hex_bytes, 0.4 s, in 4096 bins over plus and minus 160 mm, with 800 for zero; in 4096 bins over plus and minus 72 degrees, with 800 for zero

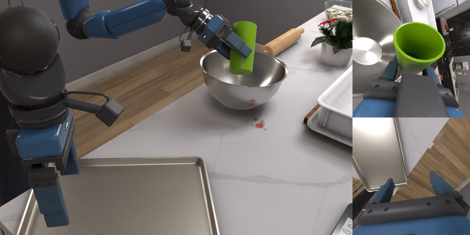R -148 384 363, 7 100 -6, 10 -7 -99, 94. L 189 408 891, 80 53 -29, 17 -65 -74, 63. Camera 598, 2 57 82, 100 -4 0

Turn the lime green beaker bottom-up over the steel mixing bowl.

80080080080080080000084B7BC89E8367F957C707
